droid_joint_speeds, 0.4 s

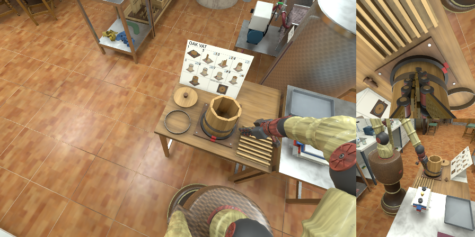R joints 0 -12 69 91 44 31 -109, 493 100 941, 14 36 -92, -94 34 -1, 0. Torso joints 289. Base. Camera 29 225 1760, 37 23 -90, 53 -85 0

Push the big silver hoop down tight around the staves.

[-0.25, -0.37, 0.14, 0.39, 0.47, -0.48, 0.42, 1.00, 0.000, 0.000, 0.000, 0.000]
